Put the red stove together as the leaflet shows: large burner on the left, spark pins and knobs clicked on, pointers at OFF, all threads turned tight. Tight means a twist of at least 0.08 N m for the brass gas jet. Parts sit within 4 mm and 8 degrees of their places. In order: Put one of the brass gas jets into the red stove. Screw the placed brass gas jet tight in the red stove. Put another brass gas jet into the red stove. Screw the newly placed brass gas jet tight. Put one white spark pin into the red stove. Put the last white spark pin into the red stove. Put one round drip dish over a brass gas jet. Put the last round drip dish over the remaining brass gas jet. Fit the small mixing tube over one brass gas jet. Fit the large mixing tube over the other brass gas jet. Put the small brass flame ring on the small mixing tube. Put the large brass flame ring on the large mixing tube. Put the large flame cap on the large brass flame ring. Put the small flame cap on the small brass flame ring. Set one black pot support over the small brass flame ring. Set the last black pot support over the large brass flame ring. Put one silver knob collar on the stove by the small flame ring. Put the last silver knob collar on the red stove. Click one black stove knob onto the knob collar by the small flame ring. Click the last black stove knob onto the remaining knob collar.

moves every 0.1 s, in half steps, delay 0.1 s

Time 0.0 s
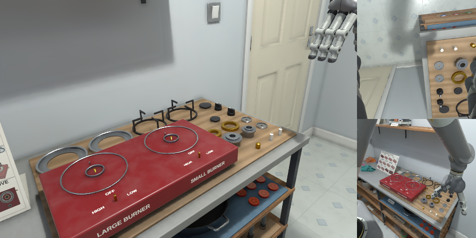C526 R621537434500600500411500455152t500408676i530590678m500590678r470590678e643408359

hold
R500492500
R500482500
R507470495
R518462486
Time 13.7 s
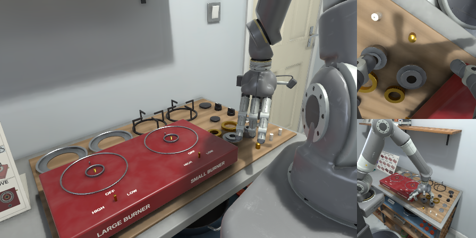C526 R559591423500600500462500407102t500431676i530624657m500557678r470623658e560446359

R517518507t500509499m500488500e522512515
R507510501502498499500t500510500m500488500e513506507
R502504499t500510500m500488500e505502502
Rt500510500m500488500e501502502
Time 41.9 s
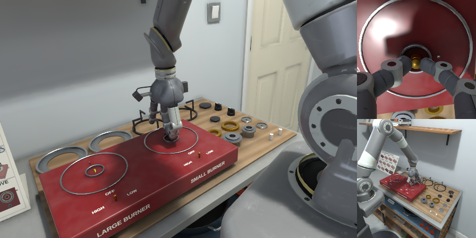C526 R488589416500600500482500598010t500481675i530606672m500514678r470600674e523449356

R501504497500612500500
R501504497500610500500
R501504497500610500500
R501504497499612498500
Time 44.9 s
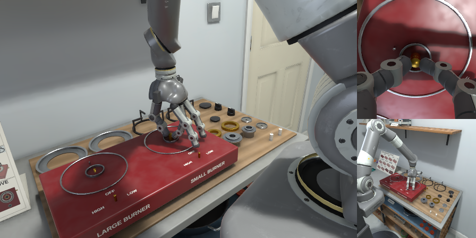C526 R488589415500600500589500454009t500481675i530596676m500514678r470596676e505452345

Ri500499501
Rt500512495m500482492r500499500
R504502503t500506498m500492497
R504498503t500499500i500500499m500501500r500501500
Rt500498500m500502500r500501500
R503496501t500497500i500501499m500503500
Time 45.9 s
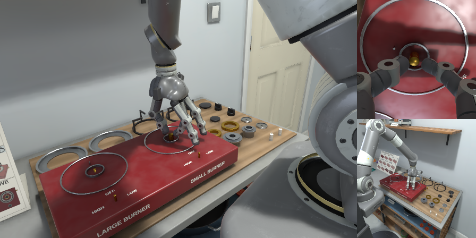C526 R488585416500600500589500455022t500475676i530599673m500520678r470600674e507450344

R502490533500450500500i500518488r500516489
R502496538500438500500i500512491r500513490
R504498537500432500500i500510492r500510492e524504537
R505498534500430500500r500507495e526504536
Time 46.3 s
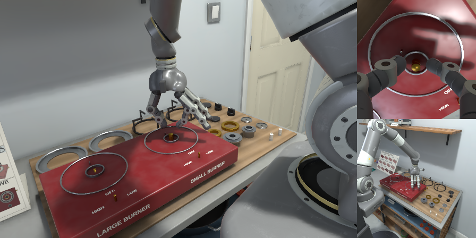C526 R489583423501600500600499494028t500473676i530620660m500524678r470619661e511451351

R504498532498430501500e521506530
R500498530498430501500
R501500527501430502500
R503500526501430502500
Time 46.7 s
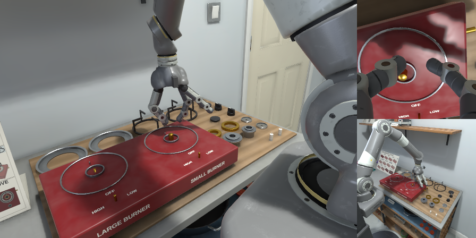C526 R489583430500600500588500547028t500473676i530624657m500524678r470625657e515453357

R503498526500430500500
R503500526500430500500
R503500526500430500500
R503500526500430500500
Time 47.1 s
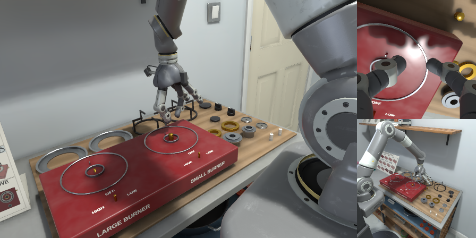C526 R490583436500600500551500586028t500473676i530624657m500524678r470624657e519455363

R501500527500430500500
R503500526500430500500
R503500526501430502500
R503500526501430502500
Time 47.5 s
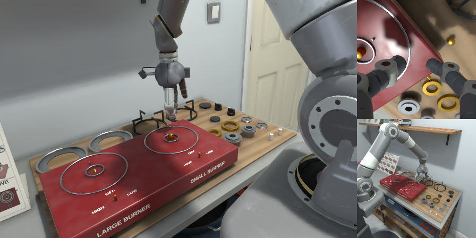C526 R490583441501600500498500600028t500473676i530624657m500524678r470624657e523457368

R503502526500430500500
R502502529500430500500
R502502529500430500500
R504502529500430500500
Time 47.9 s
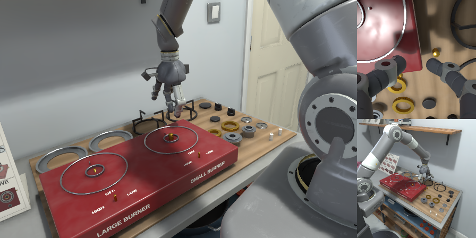C526 R491583448500600500446500584028t500473676i530624657m500524678r470624657e527460374

R503504530500432500500
R503506530500434500500
R503506530500442500500
R502508529500450500500
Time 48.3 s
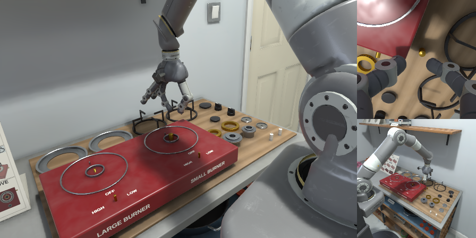C526 R491584454500600500411500546028t500473676i530624657m500524678r470624657e530465380

R502510524500460500500
R501514522500468500500
R501514515500480500500
R501512506500490500500
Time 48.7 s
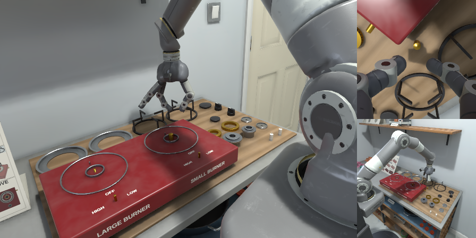C526 R492587460500600499402500519028t500473676i530624657m500524678r470624657e531469384

R501506502
R500502500
hold
hold
R499510498
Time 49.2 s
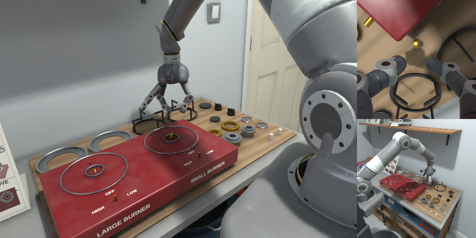C526 R492588460500600499401500516028t500473676i530624657m500524678r470624657e532470385

R499522498
R499538498501498502500
R497548499
R499552498
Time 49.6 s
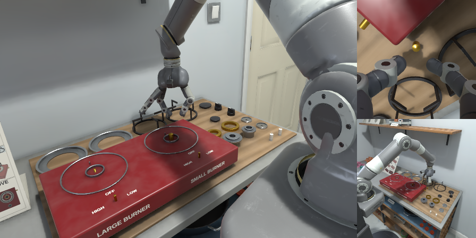C526 R491594460500600500401500515028t500473676i530624657m500524678r470624657e531473387

R499550498
R500542500
R500532500502500499500t500503500m500497500
R500518500t500503499i500499501m500495499r500499501
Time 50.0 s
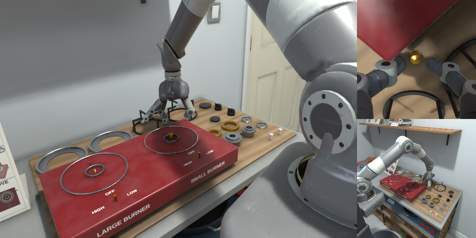C526 R491604460500600500401500515028t500473676i530624657m500524678r470624657e530478390

R500508500t500503500i500501499m500498500r500500499
R500502500t500505499i500499501m500494498r500498501
Rt500501501i500501499m500501501r500501499
Rt500504499i500498502m500493498r500499501
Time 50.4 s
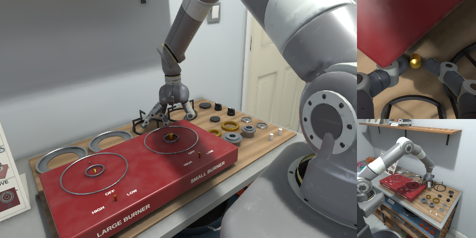C526 R491607460500600500401500515018t500478675i530624658m500519677r470623658e529478390

Rt500502500i500501499m500499501r500502499
Rt500504501m500497501
Rt500503501m500498502
Rt500504501m500496501
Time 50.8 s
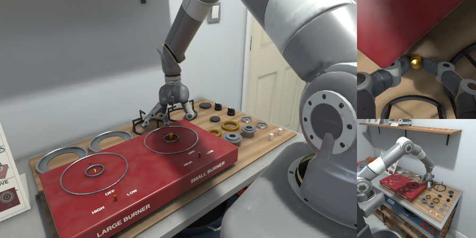C526 R491606460500600500401500515014t500480676i530624657m500518678r470625656e529478390

Rt500501500m500499500
Rt500506498i500497502m500491496r500498502
Rt500511495i500493506m500483492r500494505
Rt500514493i500493506m500478489r500491508
Ri500492506m500479491r500492507
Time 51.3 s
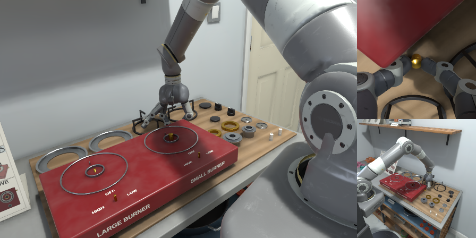C526 R491606460500600500401500515011t500482676i530621660m500515678r470622660e529478390

Rt500514494i500492506m500479491r500492506
Ri500492506r500492506
Ri500492505r500493505
Ri500492505
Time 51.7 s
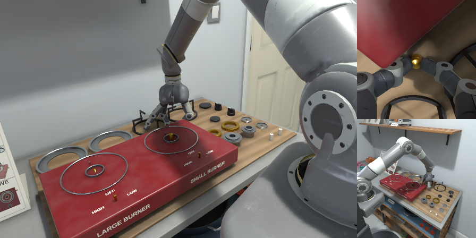C526 R491606460500600500401500515010t500482675i530612667m500515677r470609669e529478390

Ri500492505
R500492500i500492505r500501499
R500482500i500492505
R502466499
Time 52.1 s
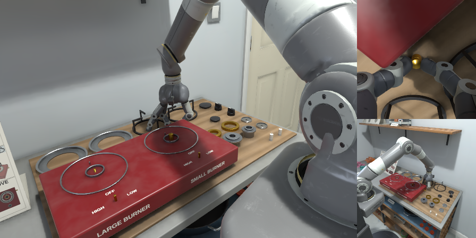C526 R491605460500600500401500515010t500482675i530602673m500515677r470605672e529477389

R501450497
R497430495500496500500
R490418485500488500500
R475426461500472500500
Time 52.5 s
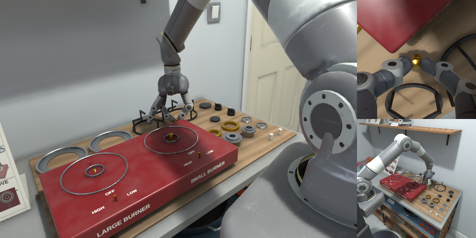C526 R491592459500600501401500513010t500482675i530598675m500515677r470603673e531469384

R460442438497454499500
R450460427499442498500
R450476427499436498500
R456486431497432499500e507480480
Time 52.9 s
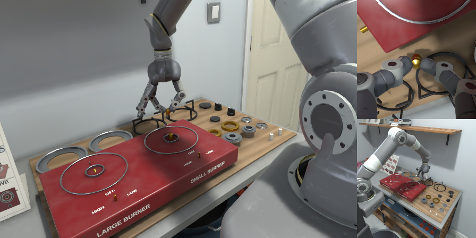C526 R482581445500600501403500476010t500482675i530598675m500515677r470603673e531460375

R459490436498432501500
R461492439500432500500
R459494440500432500500
R461498444499432498500
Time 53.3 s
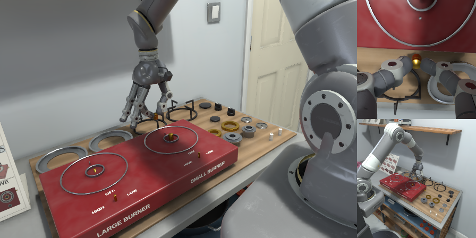C526 R472579431500600501429501429010t500482675i530598675m500515677r470603673e532457372

R464498446499434498500
R465498444498434501500
R463498443498432501500
R464500445498432501500
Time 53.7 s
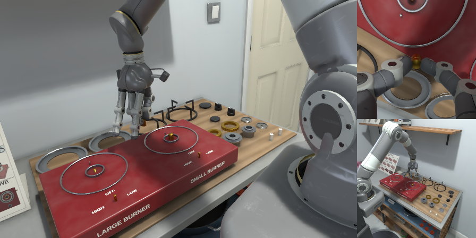C526 R464578418500600500474500403010t500482675i530598675m500515677r470603673e532455370

R464502445498434501500
R463502443500434500500
R462500441500432500500
R460502438500432500500
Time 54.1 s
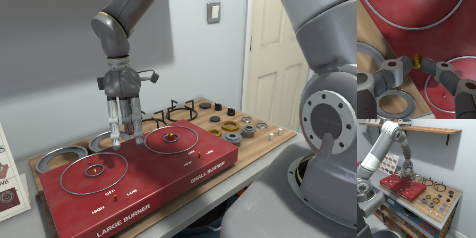C526 R456578406500600500526500404010t500482675i530598675m500515677r470603673e530455369

R460504438498434501500
R458504434498434501500
R455506433500438500500
R457506437500448500500
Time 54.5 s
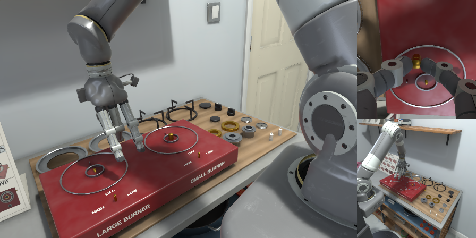C526 R447579391500600500571500430010t500482675i530598675m500515677r470603673e526457369

R463508443500458500500
R472512456500470500500
R479512468500480500500
R487510480498488501500
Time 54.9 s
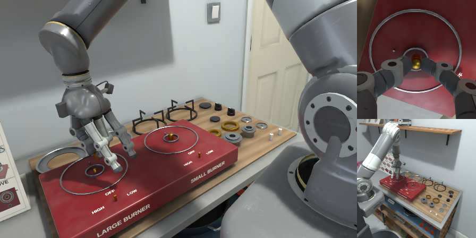C526 R439582380500600500588500453010t500482675i530598675m500515677r470603673e520459369

R495508491
hold
hold
R500500500
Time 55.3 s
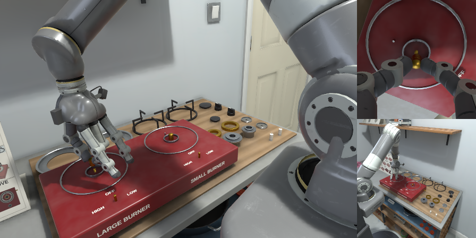C526 R438583378500600500590500456010t500482675i530598675m500515677r470603673e520459370

hold
hold
R501506502501500502500
R503512501502500504500
R502516499502500504500
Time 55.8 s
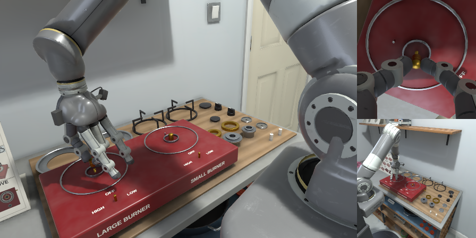C526 R438585378499600500590501457010t500482675i530598675m500515677r470603673e520459370

R502516499502500504500
R500516500
R500512500
R500508500
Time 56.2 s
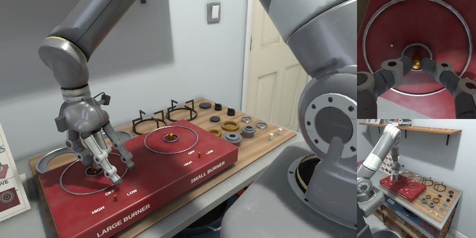C526 R438588378497600501590503457010t500482675i530598675m500515677r470603673e519460371

R500504500
R500502500
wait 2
R500504500500524500500
R499504498500550500500
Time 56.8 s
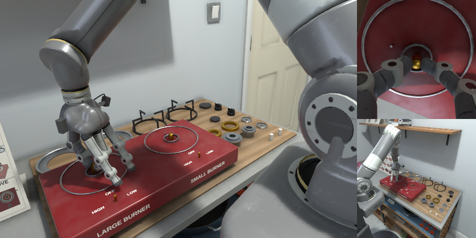C526 R438588378497600501589503454010t500482675i530598675m500515677r470603673e519460370

R499506498500574500500e488494486
R500506500500594500500
R500506500500602500500
R500506500500602500500
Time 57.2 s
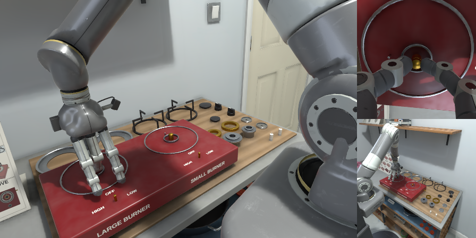C526 R438589378498600503547503412010t500482675i530598675m500515677r470603673e516458365

R502504499500604500500
R502506499500608500500
R502506499500610500500
R502504499500608500500
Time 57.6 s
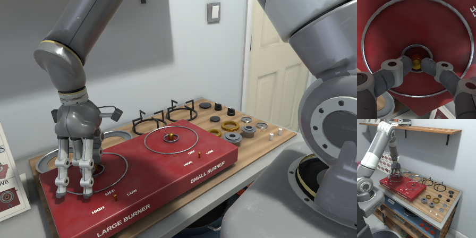C526 R438589378500600503468503405010t500482675i530598675m500515677r470603673e511456359

R502506499500608500500
R502506499500608500500
R502504499500608500500
R502504499498608501500
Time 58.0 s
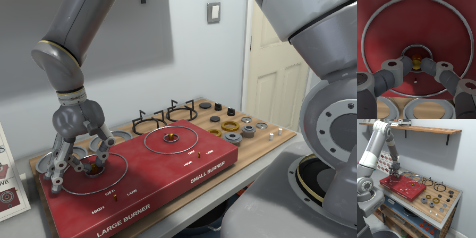C526 R438589378502600502409503459010t500482675i530598675m500515677r470603673e507455353

R502506499498610501500
R504506498499610498500
R504504498499608498500
R504504498500608500500
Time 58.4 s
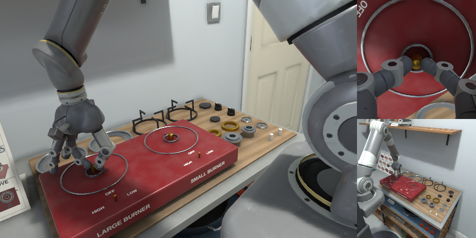C526 R438589378503600500408503540010t500482675i530598675m500515677r470603673e504454348

R503504496500608500500
R503504496500608500500
R501504497500608500500
R501504497498608501500
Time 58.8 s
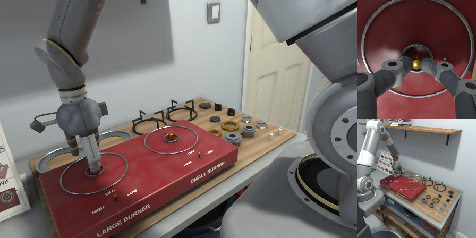C526 R438589378501600498467502595010t500482675i530598675m500516678r470603673e501454342

R501504497498608501500
R501504497500608500500
R501504497500608500500
R501504497500608500500
